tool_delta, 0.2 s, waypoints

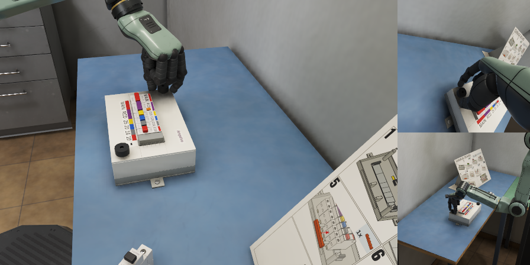R -68 370 651, 0 100 0, 82 0 -57, 12, tips 9 33 149, 32 76 150, 8 53 82, -14 50 72. Base. Camera 451, 2 61 79, 100 -3 0

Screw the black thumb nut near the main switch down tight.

R500500500500500500488t495509500i506491500m500500501r500500501 B500500500
